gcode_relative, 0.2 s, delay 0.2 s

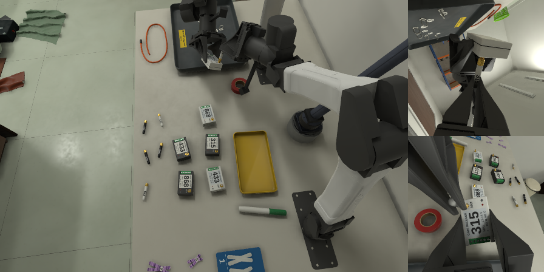R 274 -226 927, 14 83 -54, 91 11 40, 44. L 241 -226 971, 55 -81 -19, 77 40 49, 7. Camera 355 299 1477, -3 -42 -90, -99 12 -2

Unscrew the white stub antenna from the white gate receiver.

T1 G91 G1 X-0.8 Y-1.4 Z-1.0 A3.0 B3.7 C-7.5 S34.2
T2 G91 G1 X2.5 Y-0.3 Z0.9 A-2.4 B-2.9 C7.9 S0.0
